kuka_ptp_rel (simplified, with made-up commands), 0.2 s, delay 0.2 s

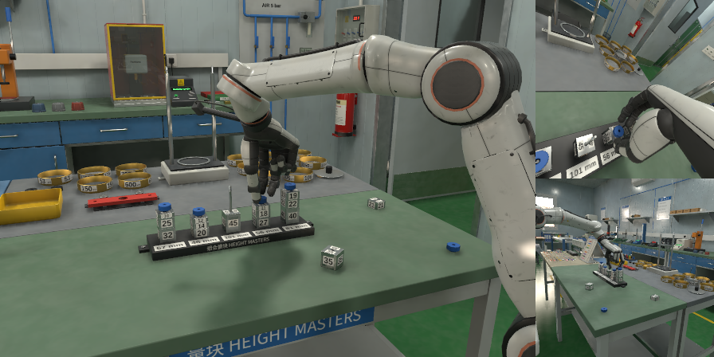R joints -26 20 80 -62 84 57, 684 169 888, 2 0 -100, 70 -72 1, 36, tips 21 38 176, 34 95 178, 9 95 178, -14 57 92, -30 54 82. Torso joints 267. Base. Camera -243 532 1219, 89 -36 -29, -38 -93 1

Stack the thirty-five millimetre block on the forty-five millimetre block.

PTP_REL {A1 1.20, A2 -4.78, A3 4.25, A4 4.28, A5 -5.69, A6 -6.45}
GRIP(36.2)
SET_little({little_x 0.3, little_y 0.5, little_z 1.1})
